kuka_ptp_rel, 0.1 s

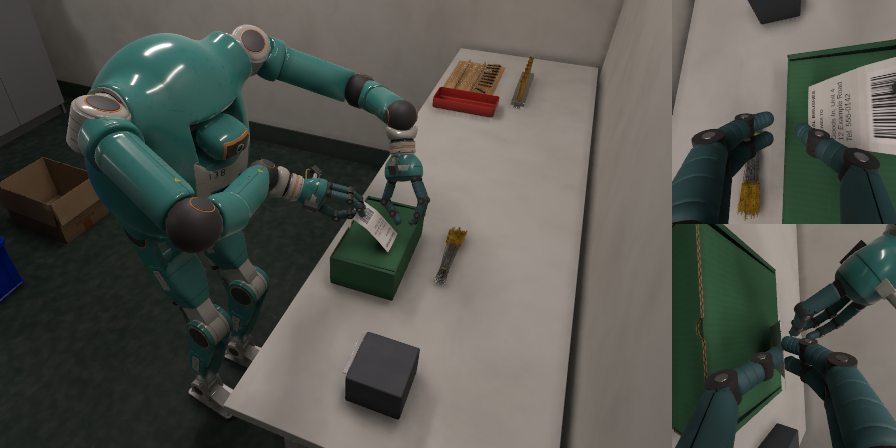R joints 89 38 -94 125 -1 -75 110, 471 61 159, 79 45 -41, 44 5 90, 0, tips 0 -8 145, 12 5 147, -12 6 146. L joints 63 48 -37 97 -110 71 -128, 573 104 147, 32 -46 -83, -94 -11 -31, 21, tips 0 20 145, 12 -18 147, -12 -18 147. Torso joints 457. Base. Camera 900 -790 894, -39 67 -63, 87 50 0

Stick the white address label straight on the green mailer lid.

R: PTP_REL {A1 -0.71, A2 -1.61, A3 -0.09, A4 -1.54, A5 -0.22, A6 -0.03, A7 -0.16}
L: GRIP(21.3)
